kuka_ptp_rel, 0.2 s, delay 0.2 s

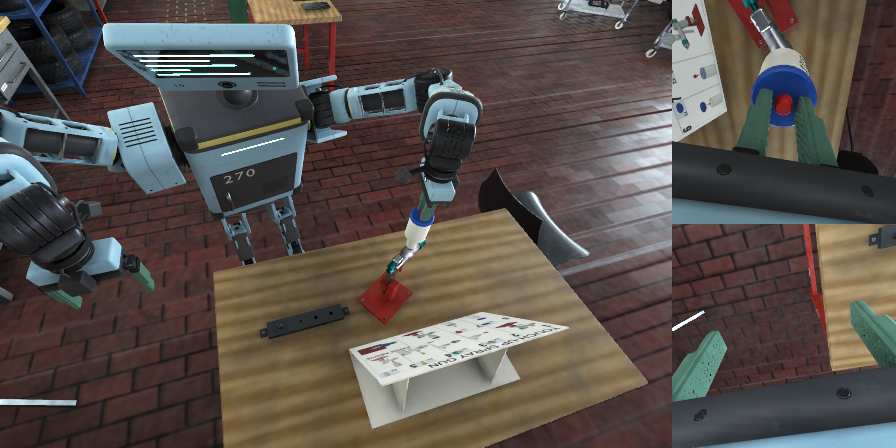R joints -5 134 33 96 -50 89 -142, 437 -360 369, -1 0 -100, 18 98 0, 110. L joints 138 47 -103 88 -70 100 -75, 502 300 331, 0 -1 -100, -90 43 -1, 22. Torso joints 474. Base. Camera 846 -139 907, -54 31 -78, 46 89 3

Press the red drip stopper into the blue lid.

L: PTP_REL {A1 0.38, A2 -0.19, A3 0.24, A4 -0.50, A5 0.24, A6 0.62, A7 -0.17}
L: GRIP(43.7)
